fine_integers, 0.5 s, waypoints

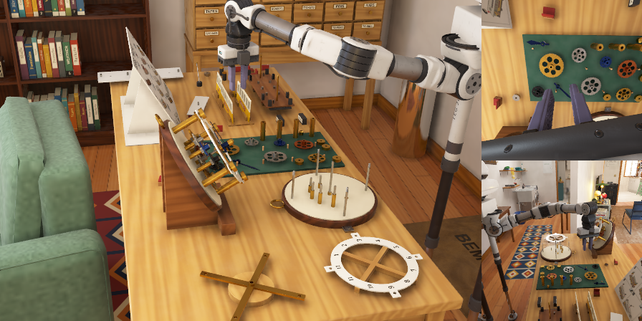R 836 -174 222, 0 -1 -100, -96 -29 0, 25. Base. Camera 1077 1433 848, -14 -87 -48, -99 15 2
83558,-17377,22184,25243,-18648,75,2462,0,0,0

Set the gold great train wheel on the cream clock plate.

87091,-16531,6158,27102,-15956,101,2462,-12,17,1
